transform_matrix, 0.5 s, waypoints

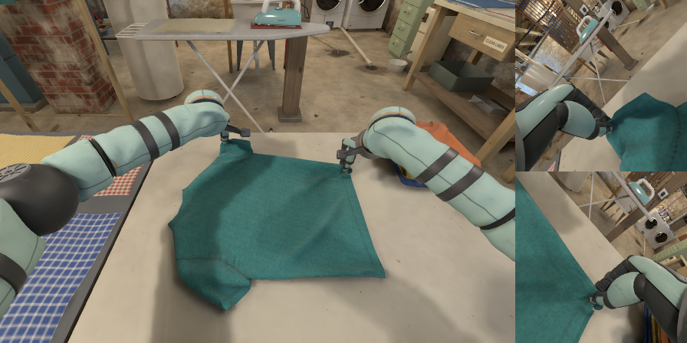R 681 -226 27, 1 0 -100, 100 0 1, 0, tips 12 33 105, 17 43 106, 3 40 106. L 771 89 51, 19 0 -98, -98 0 -19, 0, tips 11 -32 105, 14 -43 106, 4 -41 105. Base. Head 0 28. Camera 227 -1 450, 72 0 -70, 0 -100 0
right matrix: -0.001 1.000 0.010 0.681 1.000 0.001 0.005 -0.226 0.005 0.010 -1.000 0.027; gripper: 0.000; thumb: 0.012 0.033 0.105; index: 0.017 0.043 0.106; middle: 0.003 0.040 0.106
left matrix: -0.001 -0.981 0.195 0.771 -1.000 0.001 0.003 0.089 -0.003 -0.195 -0.981 0.051; gripper: 0.000; thumb: 0.011 -0.032 0.105; index: 0.014 -0.043 0.106; middle: 0.004 -0.041 0.105
base: 0.000 0.000 0.000
head: 0.000 0.497

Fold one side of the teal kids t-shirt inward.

right matrix: -0.004 0.999 0.042 0.670 1.000 0.004 0.005 -0.227 0.005 0.042 -0.999 0.038; thumb: 0.015 0.053 0.098; index: 0.017 0.030 0.101; middle: 0.004 0.032 0.103
left matrix: -0.001 -0.966 0.258 0.735 -1.000 0.001 0.001 0.094 -0.001 -0.258 -0.966 0.095; thumb: 0.014 -0.050 0.098; index: 0.016 -0.031 0.101; middle: 0.004 -0.036 0.103
